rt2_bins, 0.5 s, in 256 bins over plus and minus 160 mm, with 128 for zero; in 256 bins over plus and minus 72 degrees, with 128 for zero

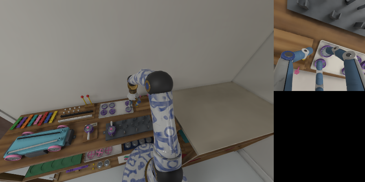R 531 49 874, -2 1 -100, 21 98 1, 39, tips 0 -27 146, 24 14 146, -24 14 147. Base. Camera 22 132 1485, 73 -17 -66, -22 -98 0

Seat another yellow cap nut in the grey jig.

0 156 95 102 128 128 132 185 128 128 128 128 128 128 128 128 128 128 128 128
